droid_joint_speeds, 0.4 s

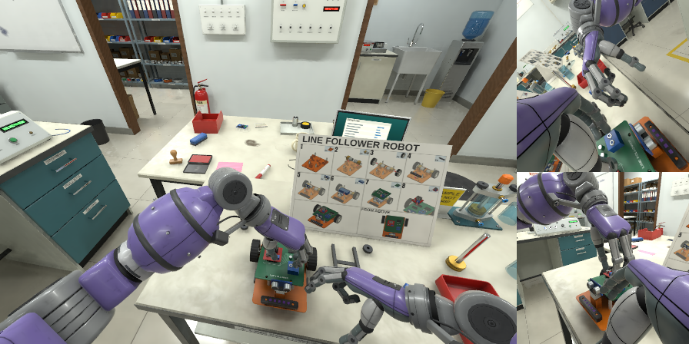R joints -15 26 23 135 80 -66 -9, 273 -169 107, -7 63 -77, 93 32 17, 80, tips 15 -1 124, 24 95 126, 6 94 126, -10 40 66. L joints 68 12 -58 95 75 -79 -46, 387 -115 119, 4 -8 -100, 36 93 -6, 33, tips 15 -23 125, 24 -71 125, 6 -71 125, -10 -40 66. Torso joints 477. Base. Camera 148 -14 560, 78 -13 -61, -16 -99 0

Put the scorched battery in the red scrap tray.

[0.00, 0.00, 0.00, 0.00, 0.00, 0.00, 0.00, 0.16, 0.000, 0.000, 0.000, 0.000, 0.000, 0.000, 0.000, 0.000, 0.000, 0.000, 0.000, 0.000, -0.02, -0.17, -0.03, -0.32, 0.11, -0.03, -0.07, 0.66, 0.000, 0.000, 0.000, 0.000, 0.000, 0.000, 0.000, 0.000, 0.000, 0.000, 0.000, 0.000, 0.000, 0.000, 0.000, 0.000]
